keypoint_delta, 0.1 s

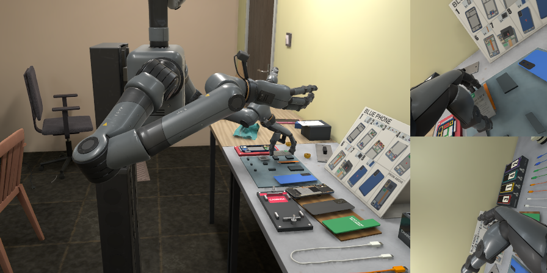R 241 178 1035, 59 -17 79, 77 42 -48, 96, tips 17 -13 122, 29 106 123, 6 107 125, -18 107 121. L 328 555 1502, 2 100 0, -97 2 -23, 72, tips 17 -1 124, 27 -89 125, 6 -90 125, -14 -43 56. Base. Camera 610, 0 31 95, 100 -1 0

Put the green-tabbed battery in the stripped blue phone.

R500500500499501499499501499 L475499540513501506485501495t501486501i499507501m500505500r500500500 B500500500
